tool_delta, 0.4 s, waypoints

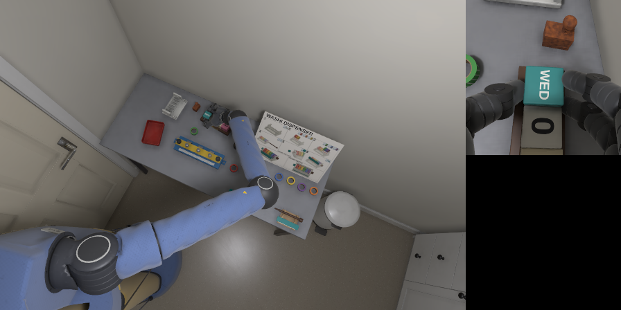R -93 1528 697, -48 78 40, 51 -12 85, 34, tips 0 -29 176, 15 28 178, -15 28 178. Base. Camera 1593, 3 96 29, 100 -3 0

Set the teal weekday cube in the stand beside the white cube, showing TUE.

R497498503506500505485t500517494i500487496m500487496 B500500500
